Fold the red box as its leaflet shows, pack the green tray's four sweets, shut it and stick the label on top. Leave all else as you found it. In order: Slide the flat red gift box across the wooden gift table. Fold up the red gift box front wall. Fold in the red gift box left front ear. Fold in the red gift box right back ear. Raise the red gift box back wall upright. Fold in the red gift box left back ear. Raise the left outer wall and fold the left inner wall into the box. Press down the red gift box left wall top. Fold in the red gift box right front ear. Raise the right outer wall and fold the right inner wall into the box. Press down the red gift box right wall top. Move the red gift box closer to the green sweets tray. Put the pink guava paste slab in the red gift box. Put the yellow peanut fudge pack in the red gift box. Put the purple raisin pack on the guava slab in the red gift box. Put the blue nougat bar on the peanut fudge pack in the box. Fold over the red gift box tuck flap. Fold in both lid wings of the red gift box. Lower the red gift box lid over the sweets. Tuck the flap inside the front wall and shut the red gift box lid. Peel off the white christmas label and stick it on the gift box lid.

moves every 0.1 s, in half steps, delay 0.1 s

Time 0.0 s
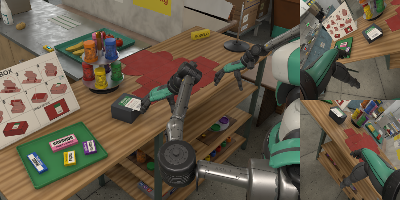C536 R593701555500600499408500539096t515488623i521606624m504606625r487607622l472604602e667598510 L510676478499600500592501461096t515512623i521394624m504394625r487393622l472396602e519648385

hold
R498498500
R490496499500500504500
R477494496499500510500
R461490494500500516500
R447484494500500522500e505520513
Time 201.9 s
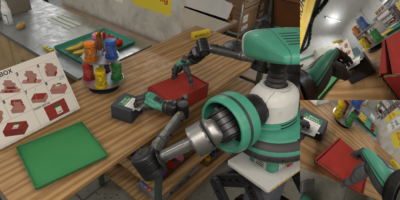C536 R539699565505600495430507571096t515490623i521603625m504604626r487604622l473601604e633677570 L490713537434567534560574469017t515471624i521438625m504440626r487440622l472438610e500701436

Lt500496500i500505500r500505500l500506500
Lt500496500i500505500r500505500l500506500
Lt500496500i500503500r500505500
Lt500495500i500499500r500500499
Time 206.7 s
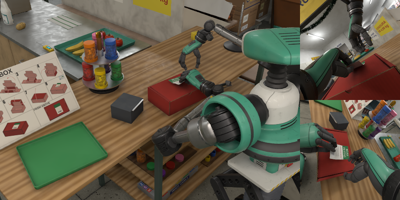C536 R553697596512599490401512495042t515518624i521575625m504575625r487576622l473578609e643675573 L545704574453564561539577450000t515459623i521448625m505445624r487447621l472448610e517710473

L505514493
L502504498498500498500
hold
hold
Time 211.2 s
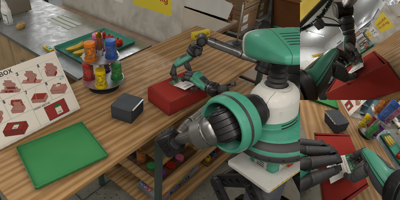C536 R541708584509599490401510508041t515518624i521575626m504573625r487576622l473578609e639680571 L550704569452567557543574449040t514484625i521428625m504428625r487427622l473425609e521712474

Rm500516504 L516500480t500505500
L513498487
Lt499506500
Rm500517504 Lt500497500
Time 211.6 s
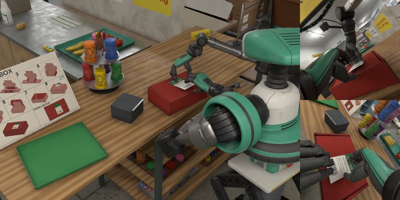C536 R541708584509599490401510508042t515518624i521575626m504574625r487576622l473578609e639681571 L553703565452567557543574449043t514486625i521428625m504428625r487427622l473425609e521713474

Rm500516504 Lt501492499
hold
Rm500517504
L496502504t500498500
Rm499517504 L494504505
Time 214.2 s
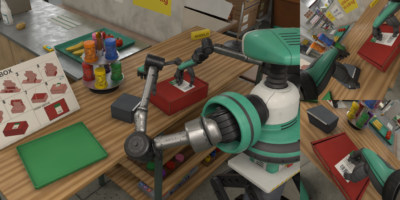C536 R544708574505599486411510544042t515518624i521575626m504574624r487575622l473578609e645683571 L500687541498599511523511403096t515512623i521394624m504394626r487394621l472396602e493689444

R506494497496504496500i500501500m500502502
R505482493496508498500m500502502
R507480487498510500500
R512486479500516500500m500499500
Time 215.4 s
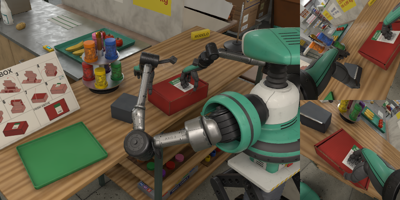C536 R549708566502599485424511564042t515518624i521575625m504574624r487576622l473578609e648683571 L498687542498600508522509403096t515512623i521394624m504394626r487394621l472396602e493688444

R502514498498500498500
R502508496m500502502
R503496494498504498500
R506482495t500495500i500506500m500508502r500505500l500506500
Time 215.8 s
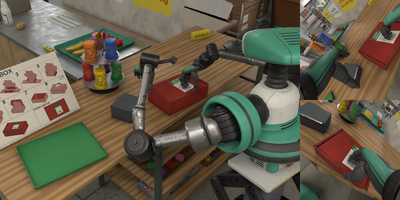C536 R549709566501599485424511565042t515518624i521575625m504575624r487576621l473578609e648683571 L498687541498600508522509403096t515512623i521394624m504394626r487394621l472396602e493688444

R508464503t500489500i500511500m500514501r500511500l500511500
R520452522502500500500t500485500i500515500m500515500r500515500l500511499
R539452546506498501500t500483500i500516500m500515499r500516500l500510497
R555454565508494501500t500483499i500514500m500515499r500516500l500512495
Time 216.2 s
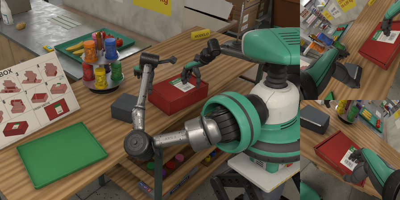C536 R551702567501599485426511566064t515508625i521586626m504588626r487587622l473588609e649681572 L498687542498600508522509403096t515512623i521394624m504394626r487394621l472396602e493688444

R562456574510492501500t500485498i500514498m500514499r500514500l500512495
R565460578512490501500r500509500
R565462578512492503500l500504498e564474497
R558466570510494503500m500501500l499502499
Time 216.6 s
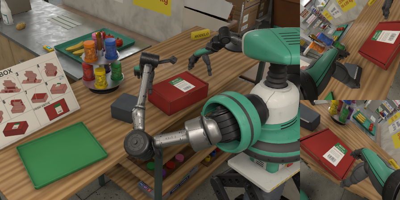C536 R564693583501600493422505562096t515489623i521604624m504606625r487605622l473602603e661677573 L498687542498600508522509403096t515512623i521394624m504394626r487394621l472396602e493688444

R546474555508494501500
R530484535506496499500
R514494517
hold
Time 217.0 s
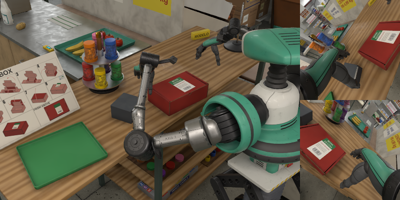C536 R574687595500600499419500559096t515488623i521606624m504607625r487606622l472604602e671673572 L498687542498600508522509403096t515512623i521394624m504394626r487394621l472396602e493688444

hold
hold
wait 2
L502498498
hold
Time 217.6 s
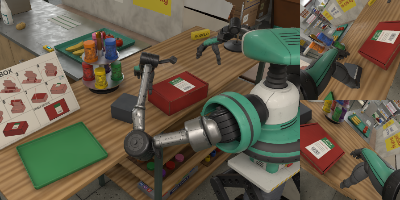C536 R574687596500600500420500559096t515488623i521606624m504607625r487606622l472604602e671673571 L498687542498600508522509403096t515512623i521394624m504394626r487394621l472396602e493688444

L502498498
hold
hold
hold
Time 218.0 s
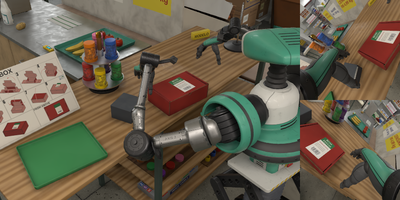C536 R574687596500600500420500559096t515488623i521606624m504607625r487606622l472604602e671673572 L498687541498600508522509403096t515512623i521394624m504394626r487394621l472396602e493688444

hold
hold
hold
hold
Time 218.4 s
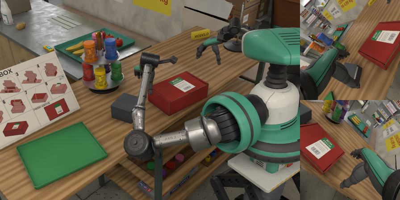C536 R574687596500600500420500559096t515488623i521606624m504607625r487606622l472604602e671673572 L498687541498600508522509403096t515512623i521394624m504394626r487394621l472396602e493688444

hold
hold
hold
hold
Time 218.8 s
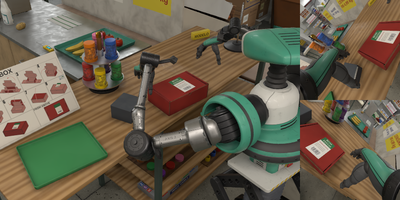C536 R574687596500600500420500559096t515488623i521606624m504607625r487606622l472604602e671673572 L498687541498600508522509403096t515512623i521394624m504394626r487394621l472396602e493688444

done
